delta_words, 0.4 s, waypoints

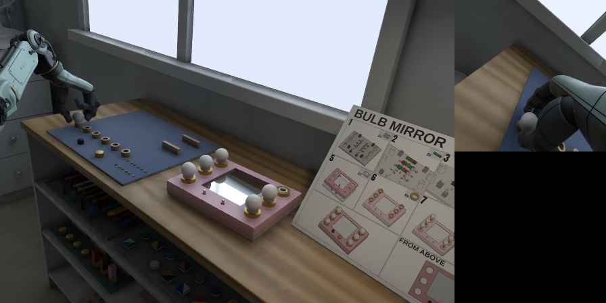R -441 452 1136, 1 100 0, 74 0 68, 35, tips 19 29 149, 30 82 150, 8 83 150, -13 48 80. Base. Camera 498, 4 43 90, 100 -9 0

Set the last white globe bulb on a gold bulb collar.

R right 0 close 11t500503500i500494500m500492500r500500500 B500500500
